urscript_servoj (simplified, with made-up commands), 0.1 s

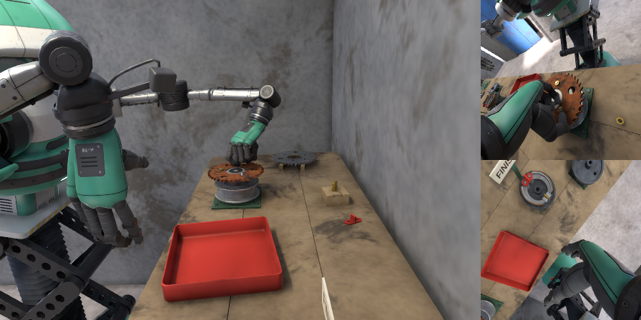R joints 90 77 -56 101 -77 110 -62, 451 -336 1046, 1 74 -67, -1 -67 -74, 96, tips 15 -12 123, 21 106 124, 4 106 125, -13 107 122, -28 104 102. L joints 101 25 -94 46 126 -104 -114, 567 167 910, 1 0 -100, 76 65 0, 9, tips 17 -30 106, 18 -65 108, 6 -43 74, -10 -40 66, -22 -39 60. Torso joints 200. Base. Camera 654 -775 1249, -10 94 -32, 99 8 -7
right: servoj([1.5772, 1.3495, -0.9696, 1.7552, -1.3370, 1.9201, -1.0836])
right: rq_move(0)
right: set_thumb([0.015, -0.012, 0.123])
right: set_index([0.021, 0.106, 0.124])
right: set_middle([0.004, 0.106, 0.125])
right: set_ring([-0.013, 0.107, 0.122])
right: set_little([-0.028, 0.104, 0.102])
left: servoj([1.7639, 0.4321, -1.6355, 0.8104, 2.2006, -1.8233, -1.9966])
left: rq_move(230)
left: set_thumb([0.017, -0.030, 0.106])
left: set_index([0.018, -0.065, 0.108])
left: set_middle([0.006, -0.043, 0.074])
left: set_ring([-0.010, -0.040, 0.066])
left: set_little([-0.022, -0.039, 0.060])
set_torso([0.200])
set_base([0.000, 0.000, 0.0000])

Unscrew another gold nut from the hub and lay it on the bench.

right: servoj([1.5774, 1.3492, -0.9696, 1.7557, -1.3370, 1.9203, -1.0827])
left: servoj([1.7621, 0.4414, -1.6327, 0.8192, 2.2033, -1.8117, -1.9781])
left: rq_move(250)
left: set_thumb([0.017, -0.034, 0.106])
left: set_index([0.018, -0.060, 0.107])
left: set_little([-0.021, -0.039, 0.059])
set_base([0.000, 0.000, -0.0003])
